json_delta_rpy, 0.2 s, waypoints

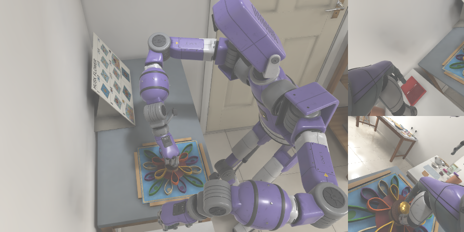R 450 -15 67, 0 -1 -100, -3 100 -1, 13, tips 14 27 124, 16 67 125, 6 44 66, -10 41 58. L 578 283 221, 1 0 -100, -87 50 -1, 41, tips 15 -8 124, 15 -85 125, 6 -43 74, -10 -41 66. Base. Camera 742 634 1106, -29 -61 -74, -90 43 -1

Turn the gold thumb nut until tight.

{"right": {"position": {"x": 0.2, "y": 0.2, "z": 0.4}, "rotation": {"roll": 0.5, "pitch": -0.2, "yaw": -11.5}, "grip": 0.00, "thumb": {"thumb_x": 1.8, "thumb_y": 14.0, "thumb_z": -3.6}, "index": {"index_x": 1.5, "index_y": -14.0, "index_z": -3.8}, "middle": {"middle_x": 0.0, "middle_y": 0.0, "middle_z": -1.9}, "ring": {"ring_x": 0.0, "ring_y": 0.2, "ring_z": -0.4}}, "left": {"position": {"x": 0.0, "y": 0.2, "z": 0.4}, "rotation": {"roll": 0.1, "pitch": 0.2, "yaw": -0.9}, "thumb": {"thumb_x": 0.0, "thumb_y": -0.1, "thumb_z": 0.0}, "index": {"index_x": 0.0, "index_y": 0.2, "index_z": 0.0}, "middle": {"middle_x": 0.0, "middle_y": -0.3, "middle_z": -0.8}, "ring": {"ring_x": 0.0, "ring_y": -0.1, "ring_z": -1.0}}, "base": {"forward": -0.2, "left": 0.1, "turn_left": 0.0}}
